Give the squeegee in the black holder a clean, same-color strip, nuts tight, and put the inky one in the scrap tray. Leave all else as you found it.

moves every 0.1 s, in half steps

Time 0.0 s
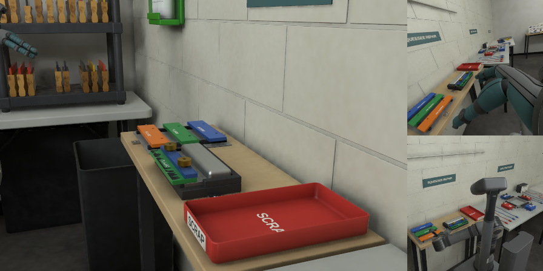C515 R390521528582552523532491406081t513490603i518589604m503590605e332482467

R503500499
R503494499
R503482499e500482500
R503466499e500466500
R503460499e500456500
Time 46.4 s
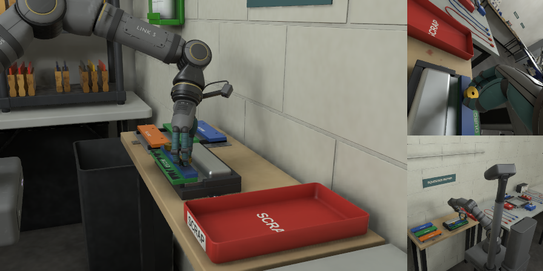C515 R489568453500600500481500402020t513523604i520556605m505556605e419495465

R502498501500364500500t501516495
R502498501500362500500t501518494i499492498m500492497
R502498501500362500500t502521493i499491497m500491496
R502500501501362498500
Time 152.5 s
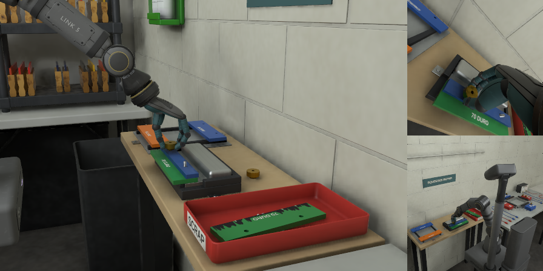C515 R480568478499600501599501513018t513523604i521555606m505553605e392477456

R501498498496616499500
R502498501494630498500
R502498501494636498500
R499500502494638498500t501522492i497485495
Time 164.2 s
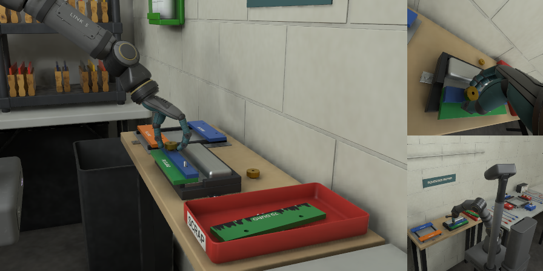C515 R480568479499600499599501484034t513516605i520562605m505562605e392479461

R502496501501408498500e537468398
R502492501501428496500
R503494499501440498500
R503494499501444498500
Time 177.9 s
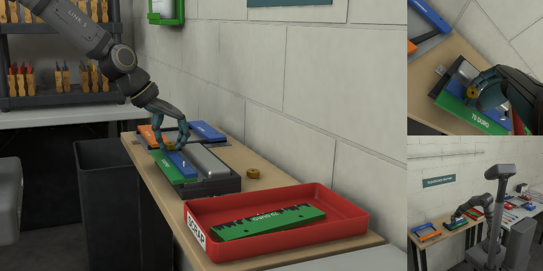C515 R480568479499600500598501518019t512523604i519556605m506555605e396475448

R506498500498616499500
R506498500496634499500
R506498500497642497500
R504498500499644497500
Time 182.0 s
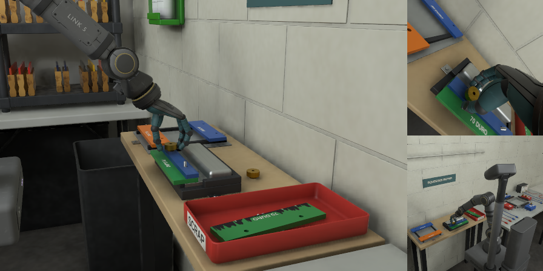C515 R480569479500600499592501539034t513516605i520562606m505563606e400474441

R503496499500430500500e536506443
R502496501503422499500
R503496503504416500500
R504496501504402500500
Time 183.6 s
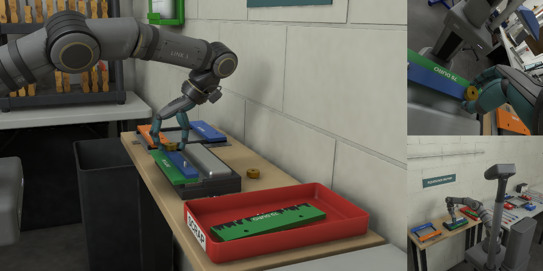C515 R481568479500600501400500497034t513516605i520562606m505563606e441510443

hold
hold
hold
R500500500500502500500t500504500i500497500m500497500
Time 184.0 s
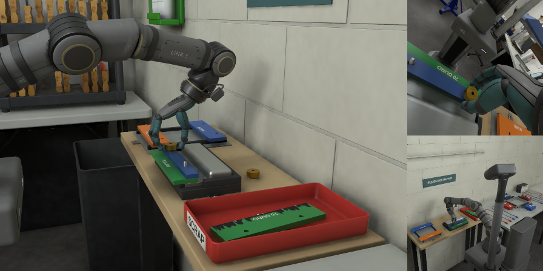C515 R480568479500600500400500491034t513516605i520562606m505563606e441510444

Rt500506500i500494500m500494500
R500500500500506500500
R500498500500510500500t500505500i500494500m500494500
R500498500500518500500t499500500i500494500m500494500
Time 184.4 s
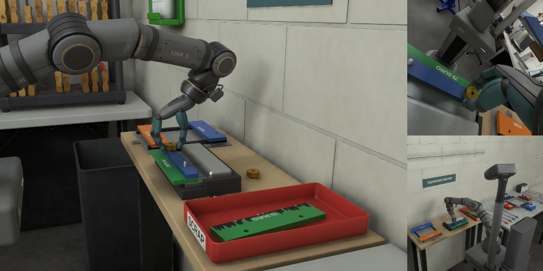C515 R480568479500600500400500494023t513521605i520556606m505556606e441510444

R501498498500530500500t500499500i500499500m500494500
R501500498500548500500t500507498i500496498m500497498
R501500498502570501500t502521494i499491497m499492496
R501500498502594501500t504531488i498485495m499487493
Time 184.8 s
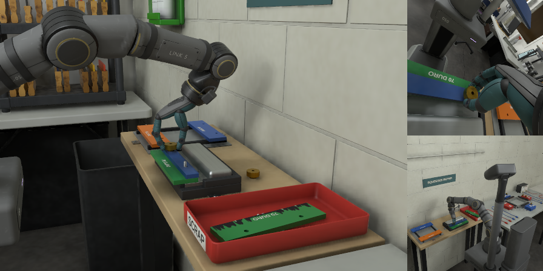C515 R480569479500600500403500523020t512522604i520555605m505554605e440508439

R500498500500614500500t505532486i498484494m499485493
R498498499500628500500i497483494e449418439
R498496499500634500500
R498496499502638501500
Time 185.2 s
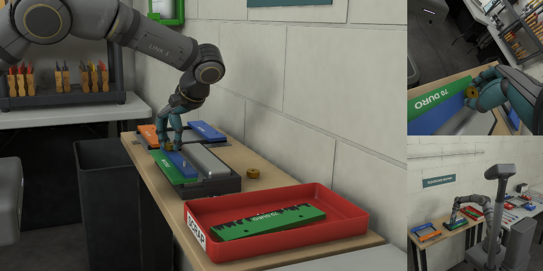C515 R480569479500600500440500580018t512524604i519555605m505554605e434496429

R501498498502638501500
R501498498500638500500
R501498498500636500500
R500498500500636500500
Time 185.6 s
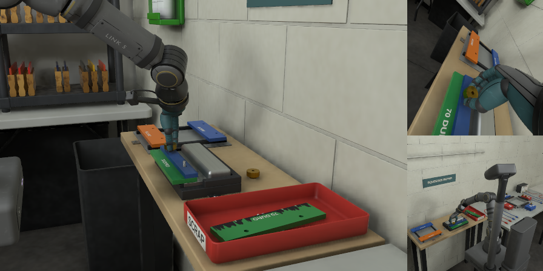C515 R480569479500600500513500599018t512523604i519555605m505553605e420483426

R501498498501632498500
R501498498501618498500
R501498498498600499500
R501498498500586500500
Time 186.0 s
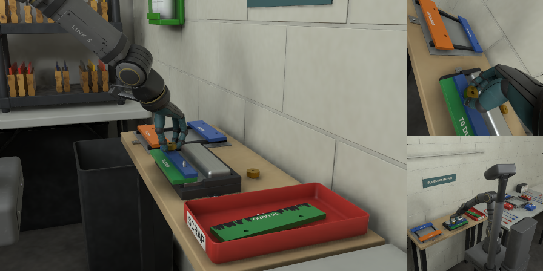C515 R480569479499600499571501570018t513524604i519555605m505554605e407476432

R502498501501570498500
R502498501501550498500
R502498501501534498500
R502498501500526500500
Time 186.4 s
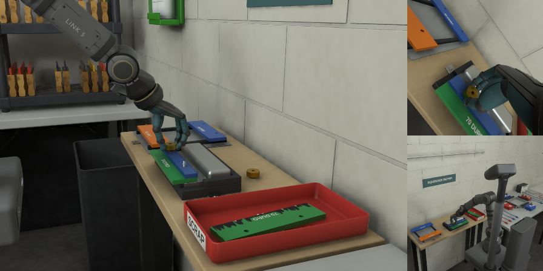C515 R480569479500600500587500549018t513524604i519555605m505553605e402474438

R502498501500522500500
R502498501500520500500
R502498501500520500500
R502498501500520500500
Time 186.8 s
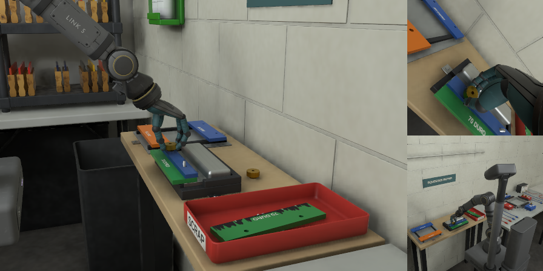C515 R480569479500600500593500537018t513523604i519555605m505553605e400474442

R502498501500520500500e491500518
R502498501500520500500
R502498501500522500500
R502498501500522500500
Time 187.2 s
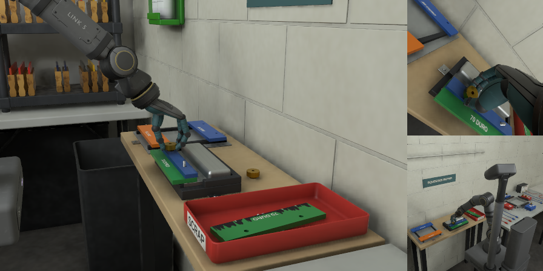C515 R480569479500600500597500526018t512523604i519555605m504554605e398474445

R502498501500522500500e493502517
R502498501500526500500
R503500499500550500500
R504498500500576500500
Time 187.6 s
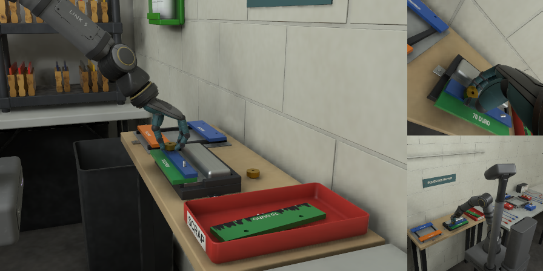C515 R480569479500600500599500512018t512524604i519555605m504554605e396475449

R504498500498602499500
R504498500498620499500
R504498500499632497500
R504498500499636497500
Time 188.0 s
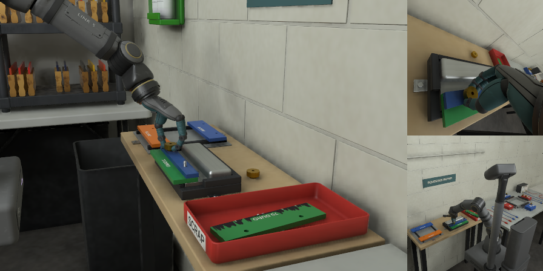C515 R480568479500600500583500444018t511523604i519554605m504553605e394481464

R503498499498638499500
R503500499500638500500
R500502500501624503500
R500502500501604503500
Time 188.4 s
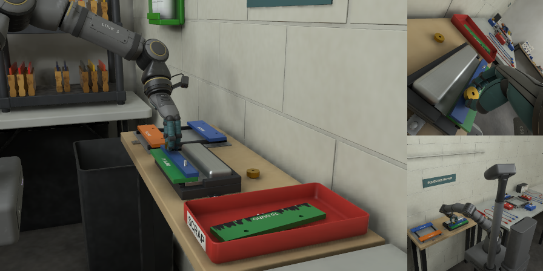C515 R481568479501600500525499403018t508523604i519554605m505554605e401493476

R500502500501586503500t510531487
R500500500501576503500
R498500499501574503500
R501500498501572503500t513531487
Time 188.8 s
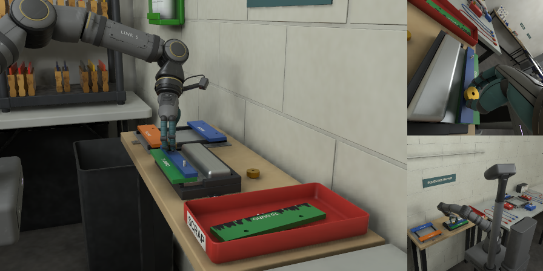C515 R481568479501600499482499402018t507523603i519553605m505555605e410501479

R501500498501572503500
R501500498501572503500
R501500498504564501500
R501500498504550501500t514531487
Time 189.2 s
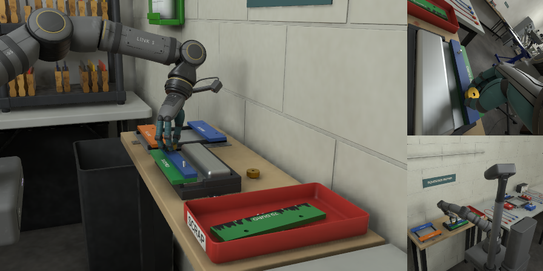C515 R481569479501600499450499413018t511524604i519553605m505556606e419508477

R498498499504536501500m499483492
R496498499501528503500
R498498499500498500500
hold
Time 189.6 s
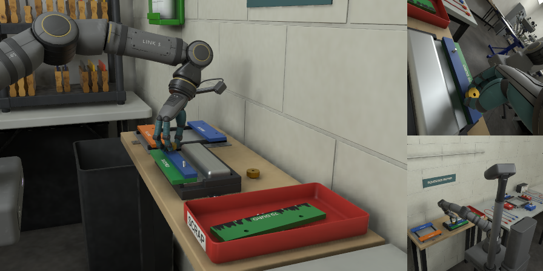C515 R481569478500600499438500422018t512524604i519552605m504556606e422510476

hold
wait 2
Rt507526489i498488495m501484493
R500496500t503511497i499495498m501493498
Rt500499500i500501500m499500500
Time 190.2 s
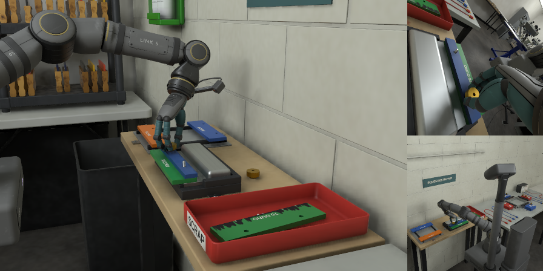C515 R481568479501600499442500419019t513524604i519553605m504557606e421509476

R498494499502498501500t500499500m499501500
R498488499502486501500t500498500i500501500m499501500
R496482500501468503500t500498500i500501500m500502500
R497472501501440503500t500496500i500504500m500504500
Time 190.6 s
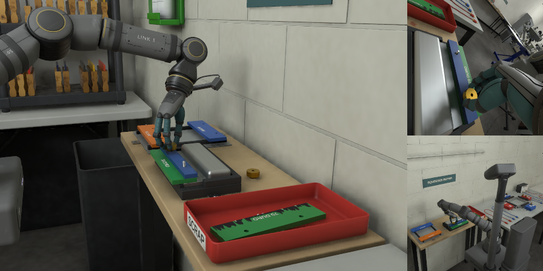C515 R481567479500600500450500413024t513521604i519556605m503559606e419508476

R497466501501416503500t500491500i500510500m501508499
R508464497502394501500t500493500i500510500m501505499
R520468493500380500500i500506500m502503499
R545480486500372500500t500499500
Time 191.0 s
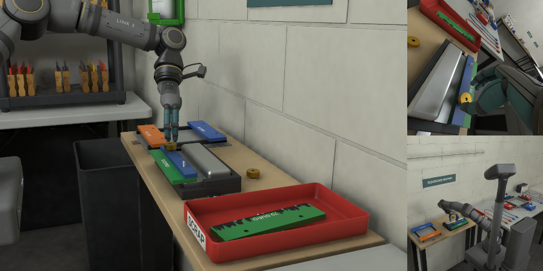C515 R482561478500600501507501400039t513514604i519565605m505565605e408497476

R567492479498368499500
R583502475498368499500
R590506474498368499500
R596508472498376499500
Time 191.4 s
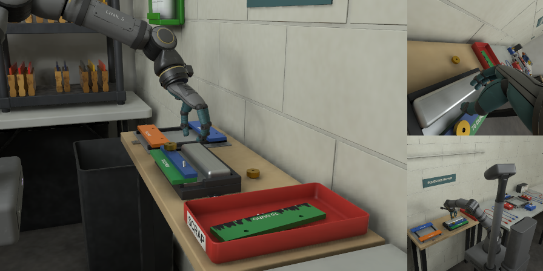C515 R495561475498600500572501431039t513514604i519565605m505565605e405488469

R601508469501384498500
R605510469501390498500
R609510466503394499500
R607508465501398496500
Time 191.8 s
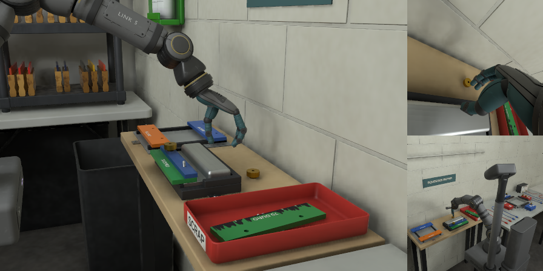C515 R511564471497600498599502487039t513514604i519565605m505565605e414486458

R605504465503406497500
R585500470504424495500
R566498475503444497500
R539496483503468497500
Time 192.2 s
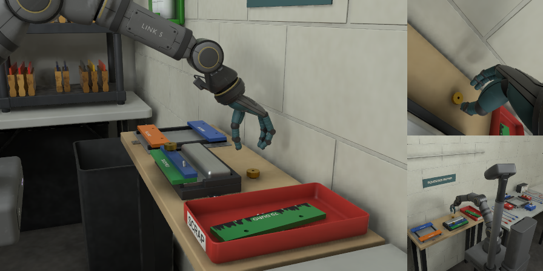C515 R524564467499600498597501525039t513514604i519565605m505565605e427491442

R521498491503484499500
hold
R503500497
hold
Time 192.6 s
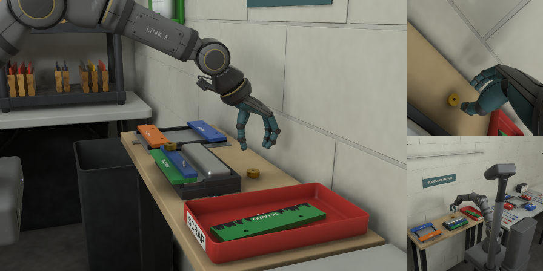C515 R526564466500600499595501532039t513514604i519565605m505565605e430492439

hold
R498514499
R497532501
R497554503
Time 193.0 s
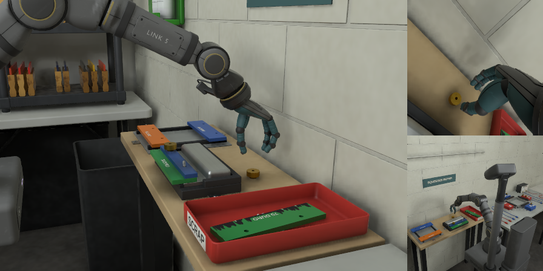C515 R526567466500600499595501532039t513514604i519565605m505565605e430493439

R496564505
R496562505
R497552503
R499538502
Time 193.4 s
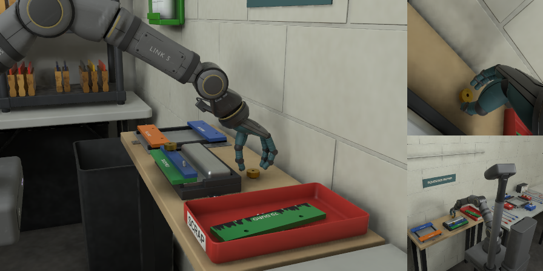C515 R525576467500600499595501532039t513514604i519565605m505565605e433496439

R499528502
R500518500
hold
hold
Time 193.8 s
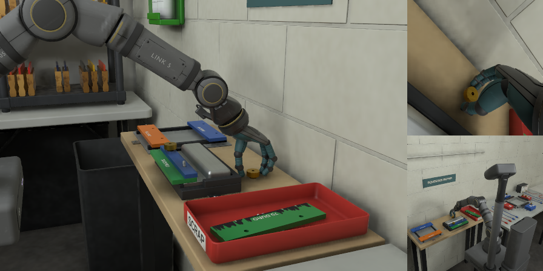C515 R525580467500600499595501532039t513514604i519565605m505565605e434497440

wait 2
Rt500506500i501494500m500495500
Rt500512500i501489500m500489500
Rt500512500i500488500m500488500
Rt500506500i500496500m500494500
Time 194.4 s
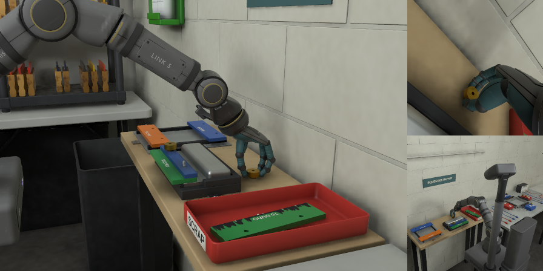C515 R525580467500600499595501532025t513521605i520558606m505558605e434497440

Rt500503499i499499499m500500499
Rt501510496i499497498m500498497
Rt502515495i499494498m500494497
Rt501514496
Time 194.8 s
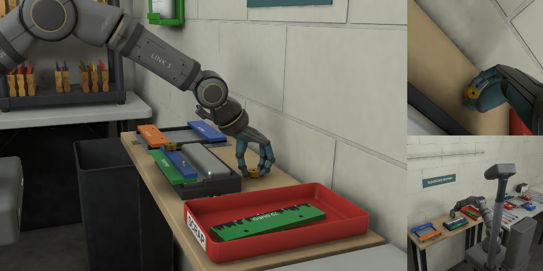C515 R525580467500600499595501532021t513523604i520556605m505557605e434497440

R500492500i499492498m499492498
R500480500500498500500
R498460499500492500500t501513496
R498436499500484500500t501514496
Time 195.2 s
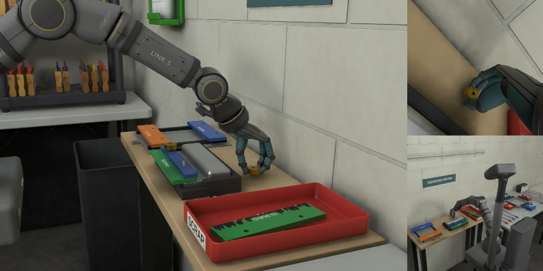C515 R525579467500600499595501533020t513524604i520555605m505556605e433496439

R491420494500472500500
R480416492502456501500
R463428485502432501500
R444448478500404500500
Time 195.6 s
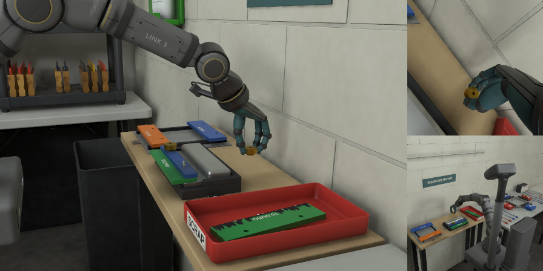C515 R522565466500600499585501553020t513524604i520555605m505556605e430492431

R429466472500382500500
R417482466503368499500
R411490464503362499500
R405494462504360501500
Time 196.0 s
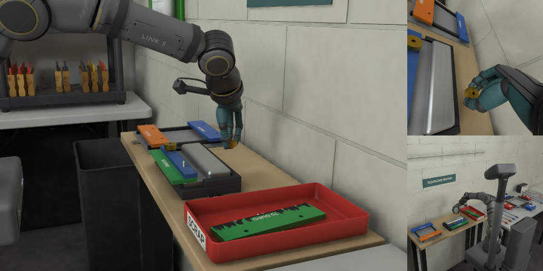C515 R512562462500600498541502591020t513524604i520555605m505556605e431495417

R412498467502358501500
R428500471501358503500
R444500478501358503500
R454502481499360504500
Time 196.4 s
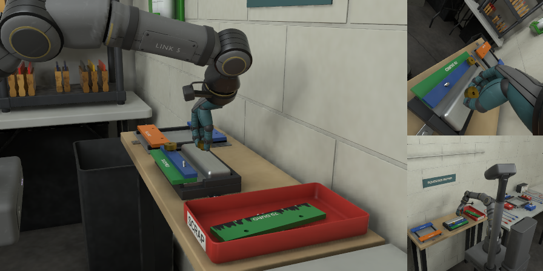C515 R498561456502600500455501589020t513524604i520555605m505556605e436503416

R457502483499364504500
R459502484499372504500
R465502486499390504500
R473502491499414502500t500514496
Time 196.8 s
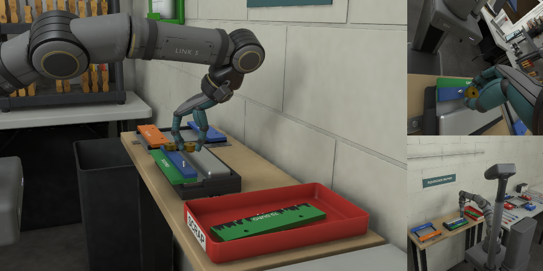C515 R491561453501600501407501538020t513524604i520555605m505556605e441510425

R483508495499442502500
R490514498
R494516498
hold
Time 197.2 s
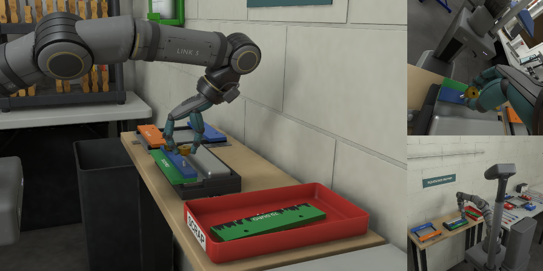C515 R489563453500600501401500513020t512524604i520555605m505556605e442511427

hold
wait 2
R500500500
R501504498
R501508498
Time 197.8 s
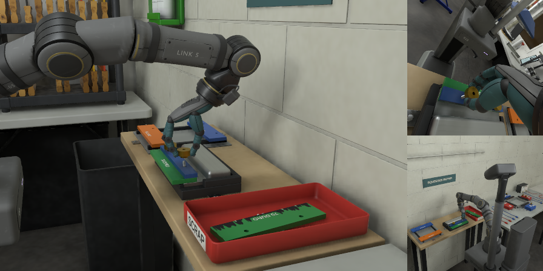C515 R489564453500600501401500513020t512524604i520555605m505556605e442511427

R501508496
R501508496
R501506498
hold
